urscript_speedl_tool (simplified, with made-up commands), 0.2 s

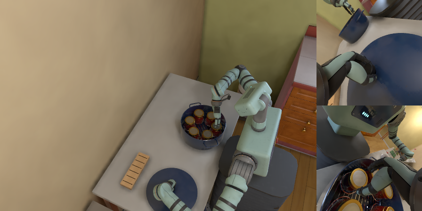R 306 1368 1025, 1 100 0, -11 0 -99, 61, tips 13 2 105, 18 75 105, 3 75 105. L 14 1473 635, 0 100 0, -37 0 -93, 18, tips 13 -24 103, 20 -56 105, 4 -54 105. Base. Camera 2345, -3 76 65, 100 4 0

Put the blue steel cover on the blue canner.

right: speedl(in_tool([-0.090, -0.167, -0.128, 0.00, 0.00, 0.76]), a=5)
right: rq_move(17)
right: set_thumb([0.000, -0.037, 0.000])
right: set_index([0.003, 0.043, 0.000])
right: set_middle([0.000, 0.039, 0.000])
left: speedl(in_tool([0.000, 0.002, 0.000, 0.00, 0.00, 0.00]), a=5)
left: rq_move(245)
left: set_thumb([0.005, -0.002, 0.000])
left: set_index([0.000, 0.000, 0.000])
left: set_middle([0.000, 0.000, 0.000])
set_base([0.000, 0.000, 0.00])
